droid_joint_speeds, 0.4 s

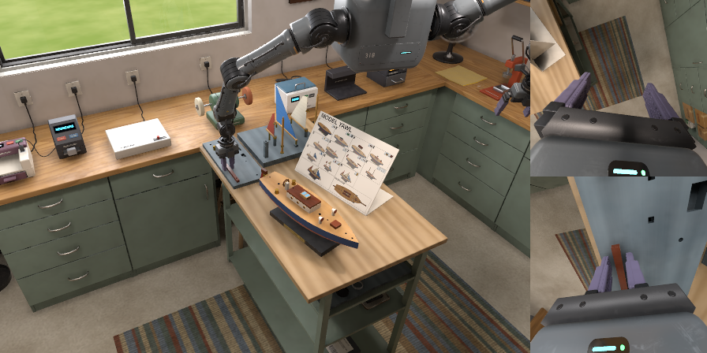R joints -17 63 -109 63 33 -4 81, -175 -567 32, 0 -1 -100, -28 96 0, 28. L joints -23 130 0 128 -62 26 124, 266 428 459, -34 5 -94, 21 98 -3, 94. Torso joints 774. Base. Camera 1478 -717 1237, -78 15 -61, 19 98 0

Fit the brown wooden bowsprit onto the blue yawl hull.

[0.00, 0.00, 0.00, 0.00, 0.00, 0.00, 0.00, 1.00, 0.00, 0.00, 0.00, 0.00, 0.00, 0.00, 0.00, 0.00, 0.000, 0.000, 0.000, 0.000]
